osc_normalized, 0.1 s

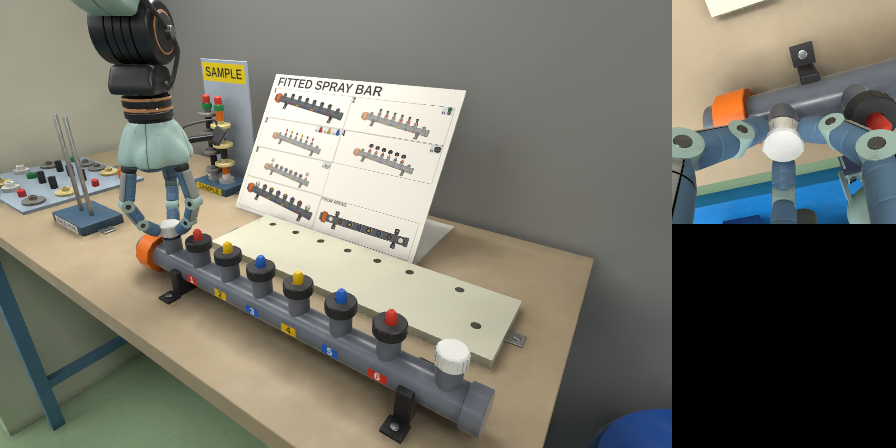R 412 217 97, 0 0 -100, -71 -70 1, 25, tips 0 -21 146, 17 10 146, -18 10 146. Base. Camera 118 -289 353, 73 52 -43, 58 -81 1

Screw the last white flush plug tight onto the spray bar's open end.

[0.000, 0.000, 0.000, -0.004, -0.001, -0.006, 0.62, 0.000, -0.016, 0.003, 0.014, 0.010, 0.004, -0.015, 0.008, 0.003, 0.000, 0.000, 0.000]
